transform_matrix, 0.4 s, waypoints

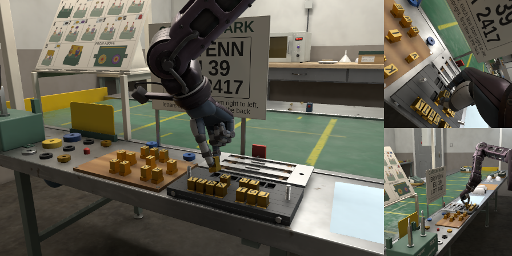R 416 -149 56, -13 -27 -95, 99 -3 -13, 5, tips 13 26 104, 13 51 106, 6 37 55, -8 35 49, -18 34 44. Base. Camera -54 -371 242, 84 48 -24, 49 -87 -1
matrix: -0.009 0.992 -0.128 0.416 0.962 -0.027 -0.272 -0.149 -0.273 -0.126 -0.954 0.056; gripper: 0.005; thumb: 0.013 0.026 0.104; index: 0.013 0.051 0.106; middle: 0.006 0.037 0.055; ring: -0.008 0.035 0.049; little: -0.018 0.034 0.044
base: 0.000 0.000 0.000

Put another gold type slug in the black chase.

matrix: 0.006 0.992 -0.124 0.418 0.958 -0.041 -0.285 -0.149 -0.288 -0.117 -0.951 0.034; gripper: 0.000; thumb: 0.014 0.034 0.103; index: 0.014 0.044 0.104; middle: 0.006 0.037 0.056
